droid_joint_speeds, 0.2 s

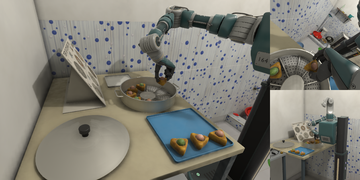R joints 107 58 -122 104 -65 105 37, 378 -296 903, -3 -6 -100, -99 -12 4, 43, tips 15 18 124, 24 76 125, 6 76 125, -10 41 61, -21 40 55. Torso joints 652. Base. Camera 787 320 1194, -34 -83 -45, -93 37 3

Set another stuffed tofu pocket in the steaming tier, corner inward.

[-0.17, 0.32, -0.05, -0.58, -0.02, -0.05, -0.08, 0.71, 0.000, 0.000, 0.000, 0.000, 0.000, 0.000, 0.000, 0.000, 0.000, 0.000, 0.000, 0.000, 0.000, 0.000, 0.000, -0.001, 0.000, 0.000, 0.00]
